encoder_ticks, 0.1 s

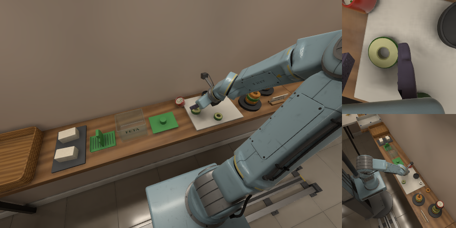R joints 87 26 65 137 20 11 102, 432 -134 68, 53 24 -82, 42 -91 1, 60. Torso joints 472. Base. Camera 12 161 574, 60 -20 -78, -32 -95 0
3038,2348,2793,3607,2270,2172,3211,60,472,0,0,2048

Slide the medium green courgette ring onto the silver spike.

3006,2384,2762,3624,2277,2117,3213,60,472,0,0,2048
